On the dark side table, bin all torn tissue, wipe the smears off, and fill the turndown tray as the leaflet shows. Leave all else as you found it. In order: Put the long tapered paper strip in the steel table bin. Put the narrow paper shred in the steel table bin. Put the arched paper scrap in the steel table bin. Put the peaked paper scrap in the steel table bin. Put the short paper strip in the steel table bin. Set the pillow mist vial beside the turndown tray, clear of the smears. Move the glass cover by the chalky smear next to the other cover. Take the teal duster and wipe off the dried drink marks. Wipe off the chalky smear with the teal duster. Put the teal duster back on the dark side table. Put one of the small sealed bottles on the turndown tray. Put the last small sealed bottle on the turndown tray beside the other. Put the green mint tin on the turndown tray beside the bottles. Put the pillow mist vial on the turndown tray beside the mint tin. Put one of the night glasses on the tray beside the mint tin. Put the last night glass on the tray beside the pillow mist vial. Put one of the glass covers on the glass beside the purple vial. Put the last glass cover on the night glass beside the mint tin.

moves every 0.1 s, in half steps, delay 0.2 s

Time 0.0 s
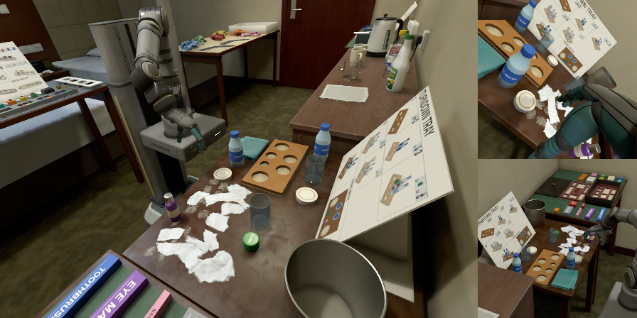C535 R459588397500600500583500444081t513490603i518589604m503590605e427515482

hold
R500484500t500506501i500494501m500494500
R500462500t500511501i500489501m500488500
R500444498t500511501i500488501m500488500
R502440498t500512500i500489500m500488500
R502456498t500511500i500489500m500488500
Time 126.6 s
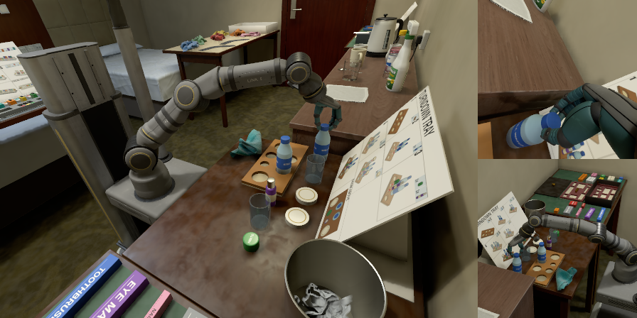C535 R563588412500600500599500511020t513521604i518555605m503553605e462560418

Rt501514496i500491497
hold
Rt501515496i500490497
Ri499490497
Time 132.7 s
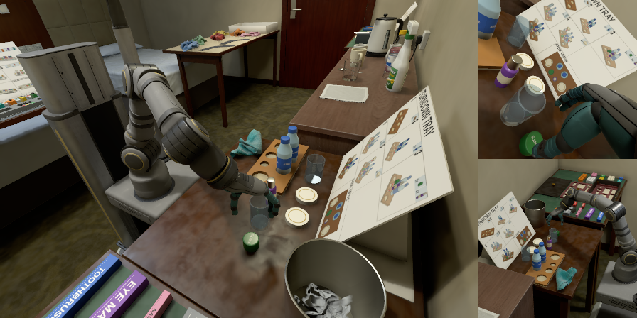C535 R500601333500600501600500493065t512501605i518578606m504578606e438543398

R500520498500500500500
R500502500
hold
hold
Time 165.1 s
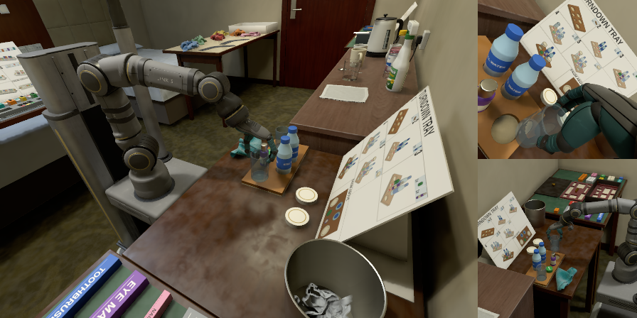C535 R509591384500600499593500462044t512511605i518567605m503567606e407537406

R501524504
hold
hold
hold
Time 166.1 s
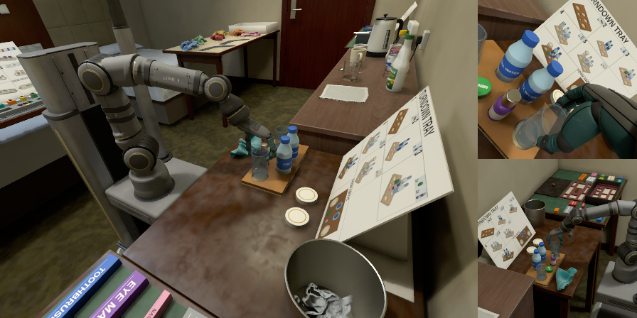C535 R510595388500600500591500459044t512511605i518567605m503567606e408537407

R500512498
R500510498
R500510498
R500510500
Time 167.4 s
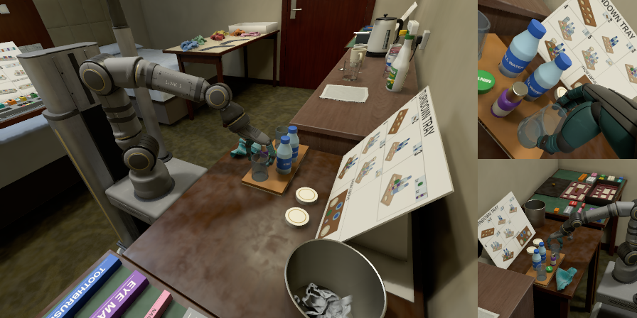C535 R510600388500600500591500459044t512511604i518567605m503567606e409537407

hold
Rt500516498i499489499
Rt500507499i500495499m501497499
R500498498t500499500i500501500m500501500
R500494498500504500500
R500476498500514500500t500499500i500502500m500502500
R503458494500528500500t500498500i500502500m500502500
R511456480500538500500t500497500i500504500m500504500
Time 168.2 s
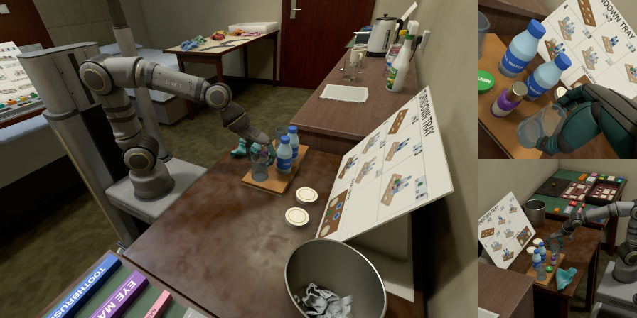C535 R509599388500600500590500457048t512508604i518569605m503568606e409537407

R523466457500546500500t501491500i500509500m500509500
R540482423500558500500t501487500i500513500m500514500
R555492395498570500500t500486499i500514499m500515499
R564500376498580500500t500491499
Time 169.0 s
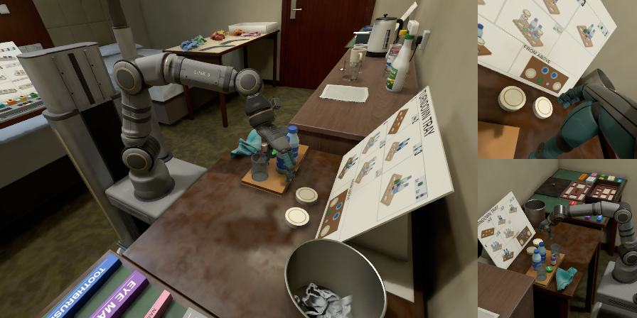C535 R524593359499600501532501405081t513491604i518587605m503587605e439543407

R529590444
R515588468
R506568485
R501538496
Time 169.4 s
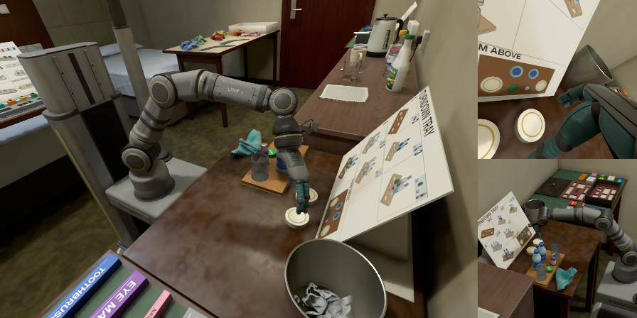C535 R530605349499600500510500400081t513491604i518587605m503588605e453552404

R500516500
hold
hold
hold
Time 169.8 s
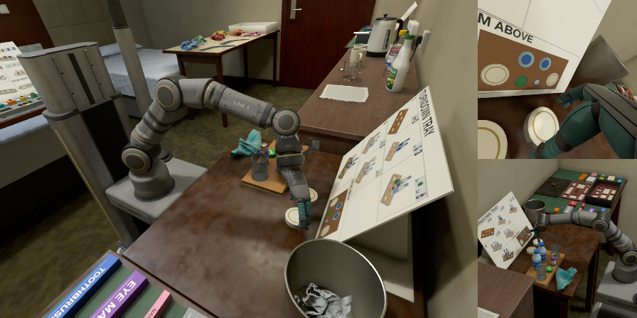C535 R530612348499600500510500401081t513491604i518587605m503588605e454552404

R500516500500500498500
R500530500
R500530500
hold
hold
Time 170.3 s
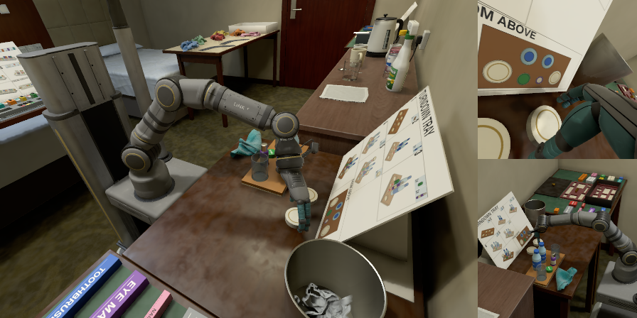C535 R530616348500600500510500401081t513491604i518587605m503588605e454553404

hold
Rt500506501i499495501m500497500
Rt500511501i499489501m500491500
Rt500514500i500486500m500487500
Rt500511500i500489500m500487500
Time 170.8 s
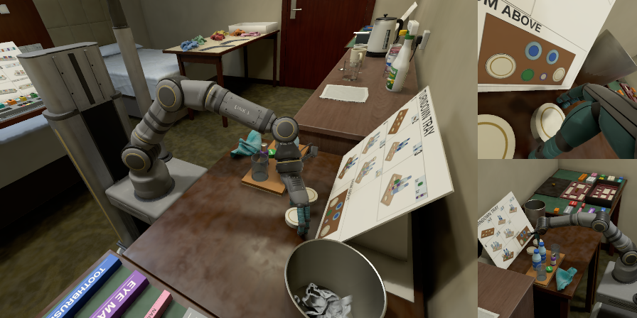C535 R530616348500600500510500401075t513496605i518582605m503585605e454553404

Rt500510500i500489500m500488500
Rt500502500i500499500m500497500
Rt500506500i500498500m500502500
Rt500511500i500496500m500502500
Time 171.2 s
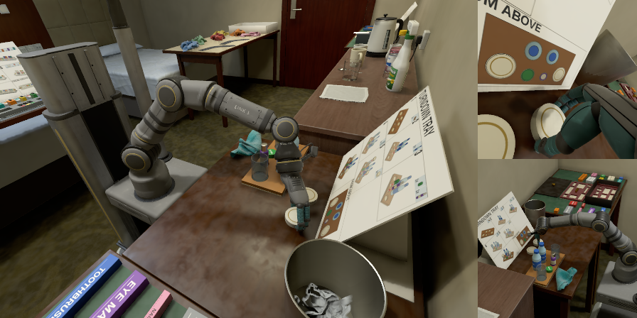C535 R530616348500600500510500401055t513505605i518572605m503572605e454553404

Rt501514499i500493500m500499500
Rt501512499i500492500
Ri499491500m500496500
hold
hold
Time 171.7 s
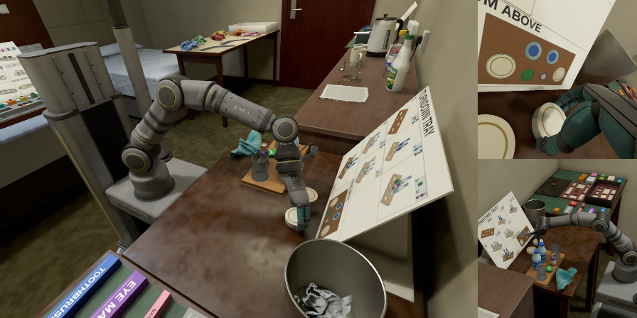C535 R530616348500600500510500401053t513508604i518573605m503574605e454553404

R498476500500490500500
R498450502500476500500
R489416517500454500500
R480402537500438500500
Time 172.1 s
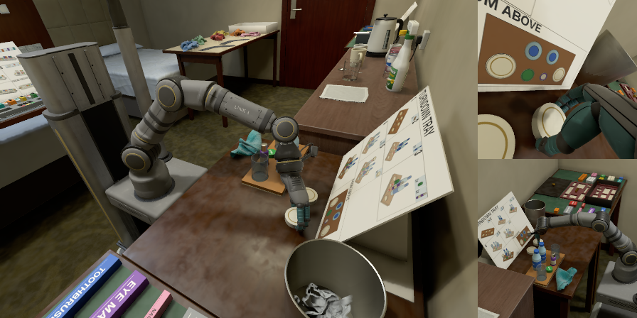C535 R530614348500600500513500401053t513507604i517573605m503573605e452551404

R463406569500430500500
R449424593502428500500
R440444612502428500500
R437456620502430500500
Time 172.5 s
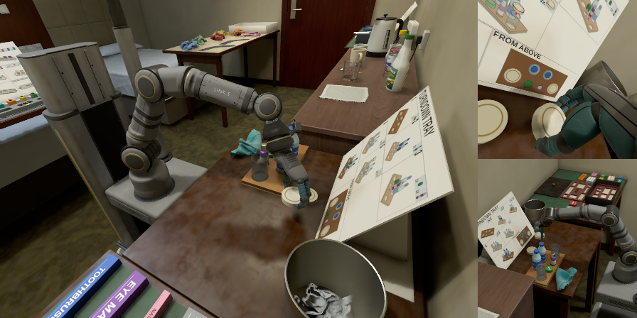C535 R525597359500600500554499416053t513507604i517573605m503573605e435541406

R439464618502434500500
R442470608502440502500
R454480586502454502500
R468494562502468502500
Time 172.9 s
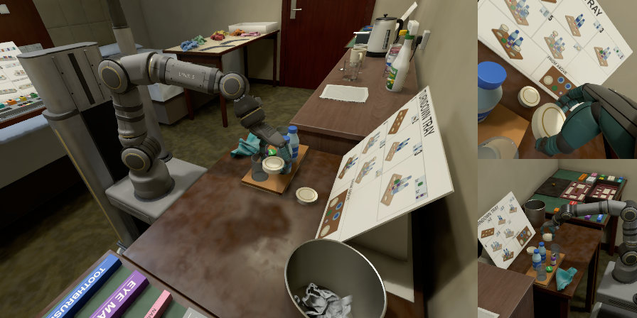C535 R515590378501600500581499442053t513507604i517573605m503573605e414537409

R483514534502482502500
R494526513
R500524502
R500512500502500500500
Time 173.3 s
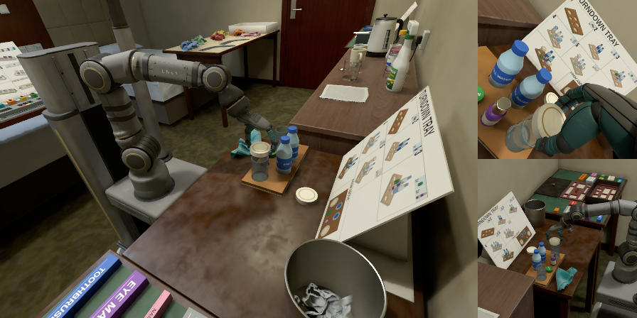C535 R509591388500600500591500459053t513507604i517573605m503573605e407537409

hold
R500500498
hold
hold
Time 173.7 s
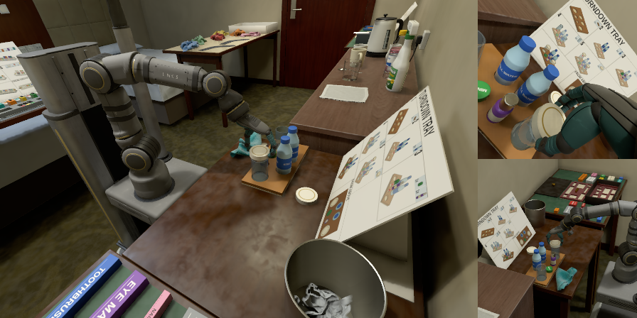C535 R509592389500600500591500459053t513507604i517573605m503573605e407537409

R500504500496500499500
R500508502494500499500
R500512502494500499500
R500512500496500499500
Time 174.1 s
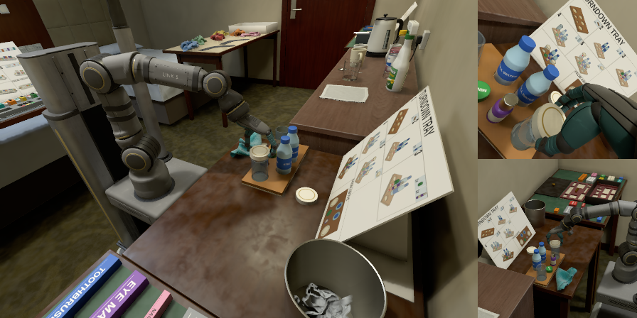C535 R509593389500600499591500459053t513507604i517573605m503573605e407537409

R498514500
R498514500
R500512498
R502512498
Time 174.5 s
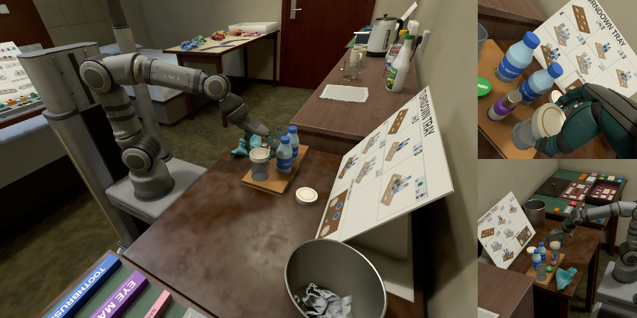C535 R509595389500600497591498459053t513507604i517573605m503573605e407537410

R500514498
R500514498
R500510498
R500506498
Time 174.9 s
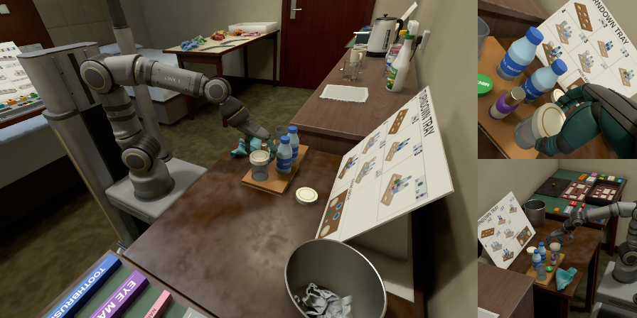C535 R509598389500600497591498459053t513507604i517573605m503573605e408537410

R500500498
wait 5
R500498500t500508500i500494500m501498500
Rt500502500i500498500m500499500
Rt500499500i500501500m500501500
R500494498t500499500i500502500m500502500
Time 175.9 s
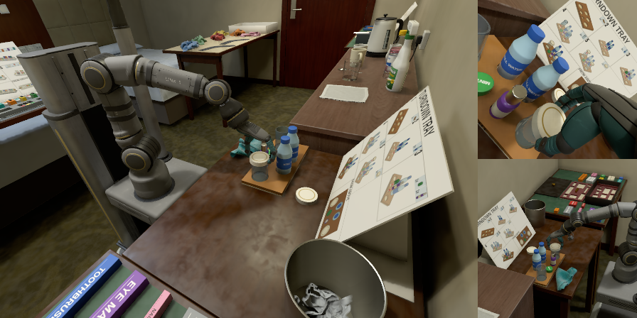C535 R509598389500600497591498459054t513506604i518573605m503573605e408537410

R500474498t500499500i500502500m500503500
R500452498t500498500i500502500m500503500
R505438497500498500500t500493500i500506500m500506500
R511440492500494500500t500488500i500511500m500510500
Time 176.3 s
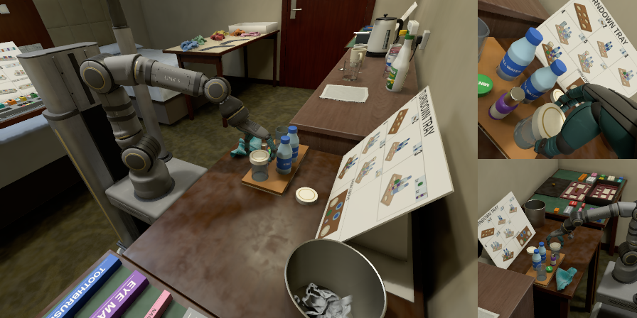C535 R509594389500600497591498459058t513505604i518575605m503576605e407537410

R527466480502476500500t500488499i500508500m500510500
R543496468502456502500i500506499
R562524453502436502500
R578538443502424500500
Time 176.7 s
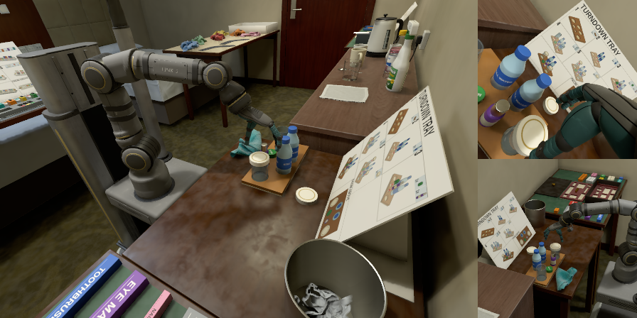C535 R513587386500600498596499471081t512493604i518585605m503587605e411537409

R587544437502418500500
R589546435502416498500
R587546437502416498500
R580550442502422498500
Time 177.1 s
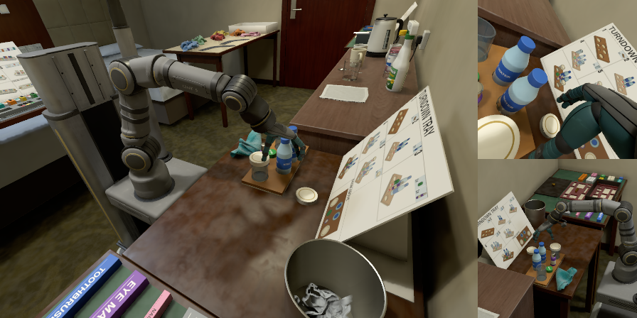C535 R528594376499600499598501520081t512491603i518587605m503587605e434541405

R559560457502440498500
R537568471502462498500
R514566486
R505558495
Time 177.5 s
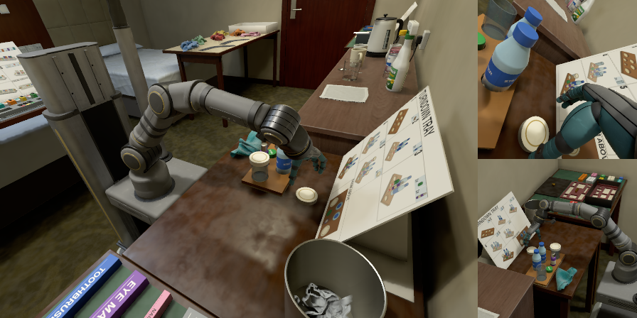C535 R540606367500600500582500558081t512491603i518587605m503587605e454555393

R500538498
R500518500500500500500
hold
R498498500
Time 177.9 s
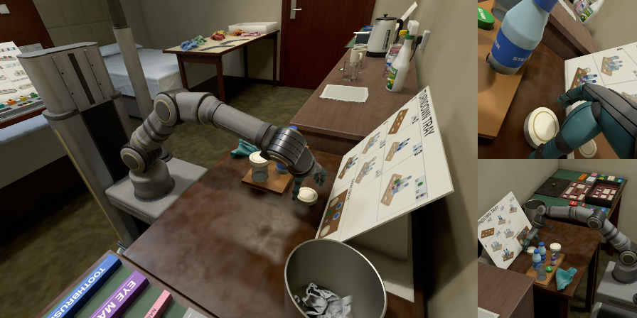C535 R540612367500600500581500558081t512491603i518587605m503587605e456557391

hold
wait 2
R500518498
R500532498
R500532500
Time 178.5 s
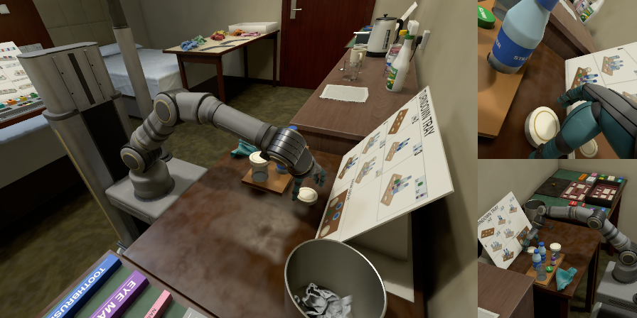C535 R540613367500600500581500559081t512491603i518587605m503587605e456557391

R500514500
hold
hold
Rt500506501i500496501m501498500
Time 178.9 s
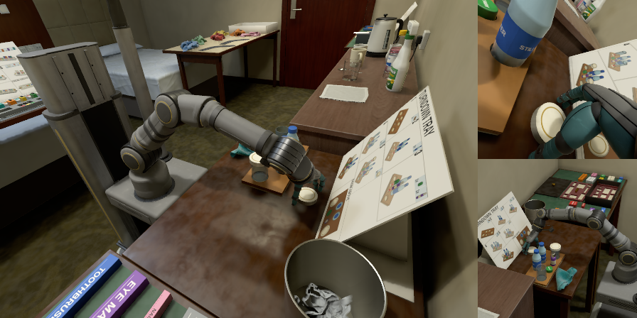C535 R540617367500600500581500559081t513492604i518586605m503587605e456558391

Rt500512501i500490501m501492500
Rt500515501i500487500m500488500
Rt500512500i500489500m500488500
Rt500511500i500491500m500488500
Rt500502500i500501500m500490500
Rt500505500i500498500m500501500
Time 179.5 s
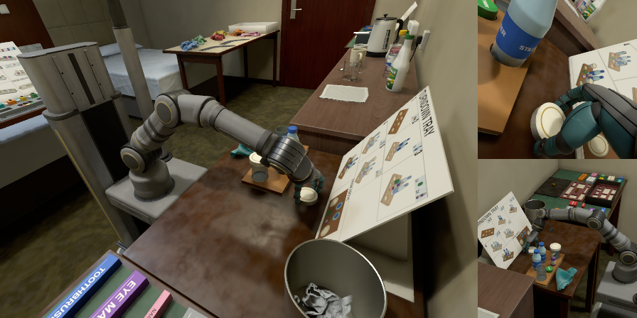C535 R540617367500600500581500559055t513506605i518573606m503573605e456558391

Rt500511500i500496500
Rt500515499i500493500m500501499
Rt501512499m500498499
Ri499492500m500496499
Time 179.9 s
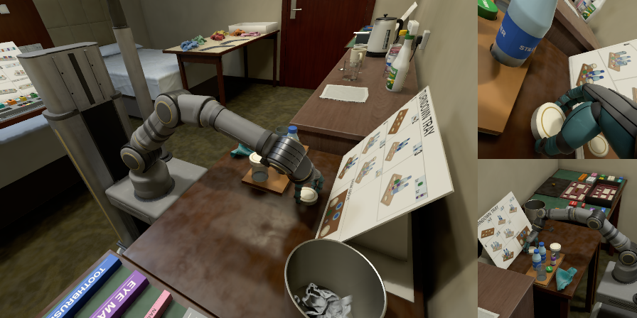C535 R540617367500600500581500559054t512508605i518574606m503575605e456558391

hold
hold
R500474500502502500500
R500442500502506500500
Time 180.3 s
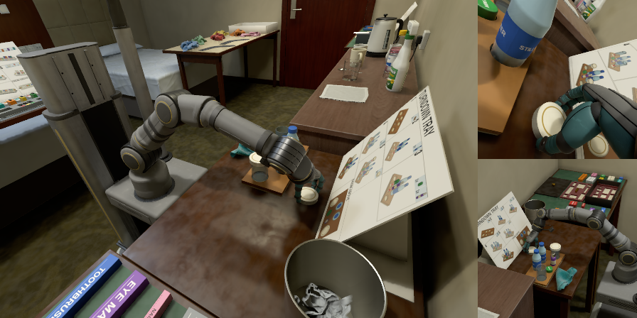C535 R540617367500600500581500559053t513508604i518574606m503574605e456558391

R499402504500510500500
R498376510500512500500
R495362530500516500500
R492366553500518500500
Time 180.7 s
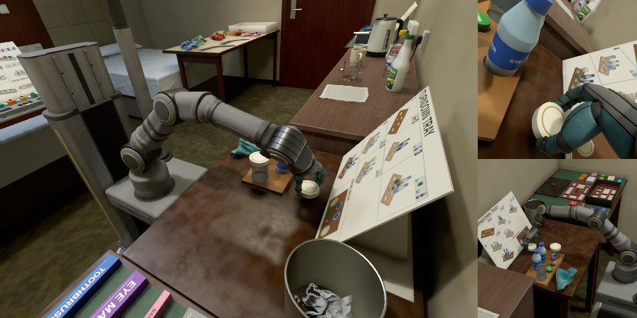C535 R540605367500600500583500555053t513508604i518574606m503574605e454555392

R488386587500520500500
R484412613500520500500
R481444635500518500500
R479468645500518500500
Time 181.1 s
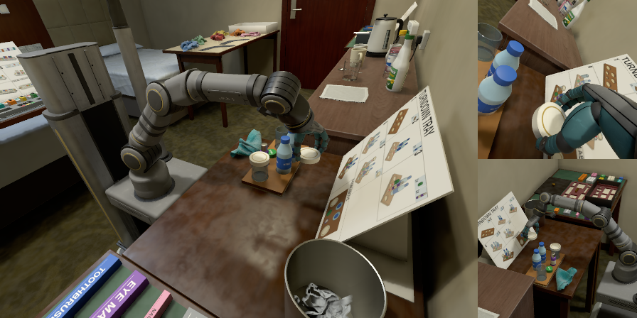C535 R539582379500600500589500545053t513508604i518574606m503574605e447548400

R478486650500516500500
R479496648502516500500
R480512643502514500500
R482528629502514500500
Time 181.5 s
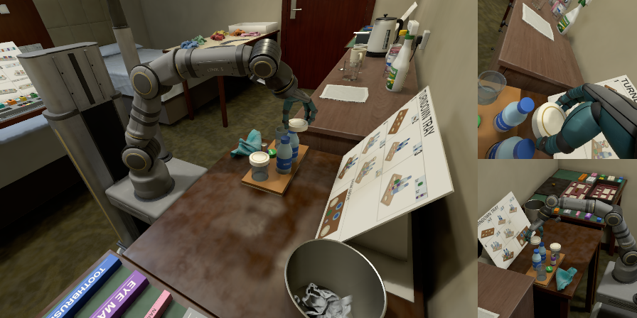C535 R535577408500600500594500534053t513508604i518574606m503574605e435541410

R487554597500510500500
R490572561
R496570528
R498554510
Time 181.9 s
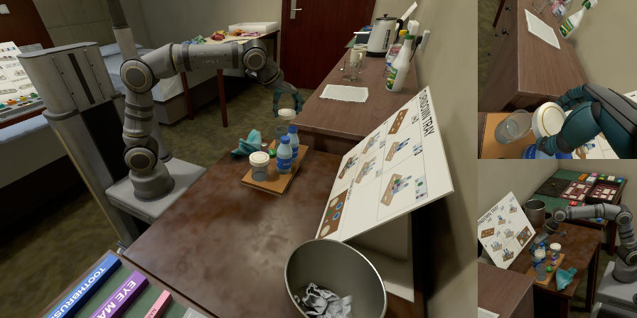C535 R533583427500600500596500527053t513508604i518574606m503574605e430540413

R500530500t499511499i500492500m501497500
hold
R500502498
hold
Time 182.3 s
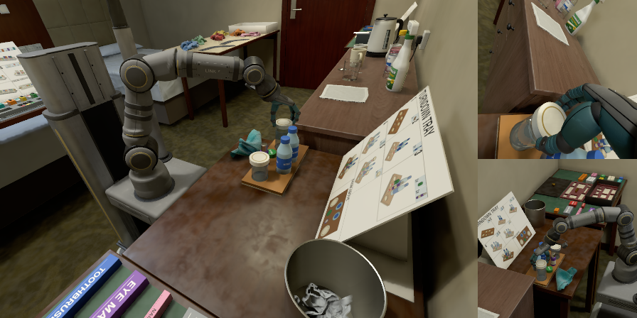C535 R533592429500600500596500527053t512508604i518574606m503574605e430540414

hold
R498502498t502510499m500496500
R496506497
R496508497502500500500
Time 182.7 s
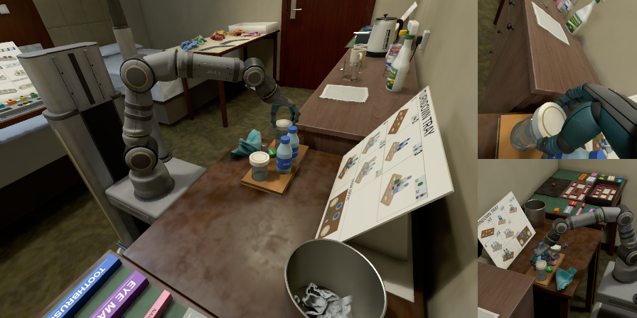C535 R533593429500600500596500527053t512508604i518574606m504574605e430540414

R496510497
R498512498
R498512498
R500512498
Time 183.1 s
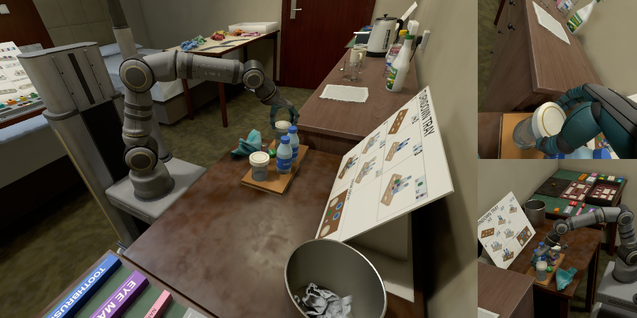C535 R532595429500600501596500527053t513508604i518574606m504574605e430540413

R500512498
R500512500
R500512500
R500512498
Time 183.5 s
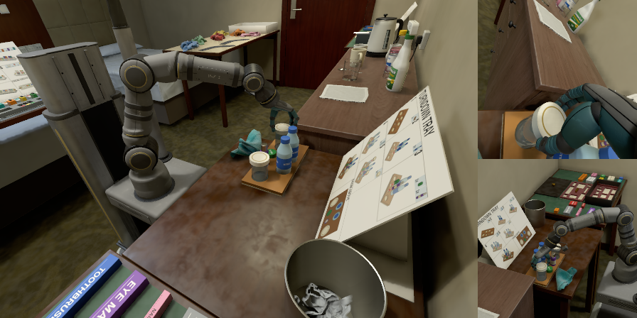C535 R532597429500600501596500527053t513508604i518574606m504574605e430540413

R498510498
R498506498
R500498498
R500498498
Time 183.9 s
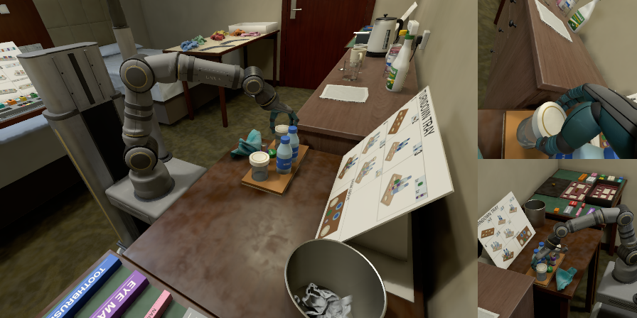C535 R532598429500600501596499527053t513508604i518574605m504574605e430540413

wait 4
Rt501507500i500495500m500498500
R500498498t500502500i500499500m500499500
Rt500499500i500501500m500501500
R498494498t500499500i500502500m500502500
R498474500t500498500i500502500m500502500
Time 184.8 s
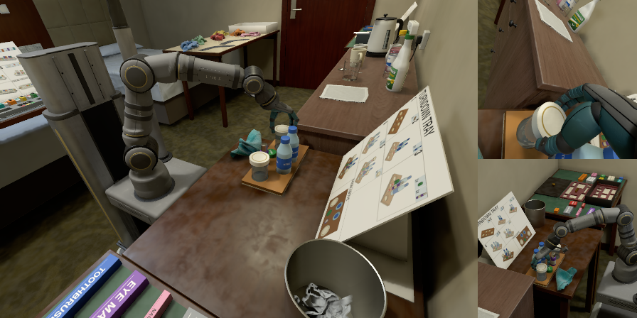C535 R532598429500600501596500527055t513507604i518574605m504575605e430540413

R493446503t500498500i500502500m500503500
R479410517t500491500i500506500m500506500
R461386530t500490500i500507500m500507500
R449372539t500493500i499504500m500504500
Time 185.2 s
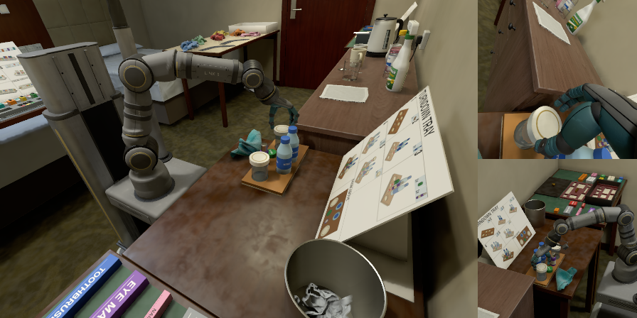C535 R531590430500600501596500527062t513504604i518578606m504578605e428539413

R447378538t500497500
R457400532
R468428523
R482460511
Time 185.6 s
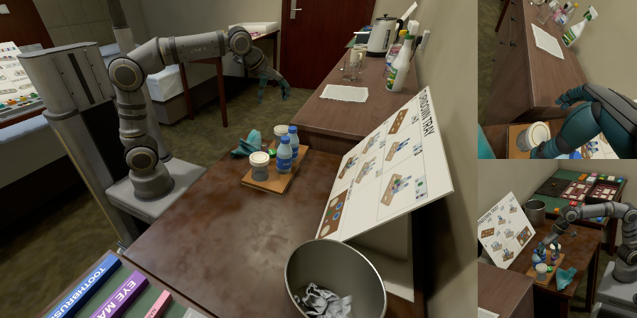C535 R522568437500600501596499527073t513496604i517582606m504582605e422538412

hold
hold
hold
hold
